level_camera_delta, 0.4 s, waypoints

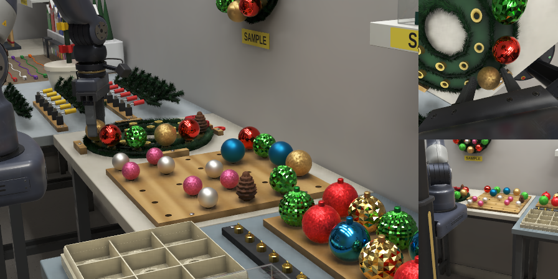R -276 387 1557, 0 100 0, -12 0 -99, 57. Base. Camera 423, -1 26 96, 100 4 0

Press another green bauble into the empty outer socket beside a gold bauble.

R517462483500496500500 B500500500
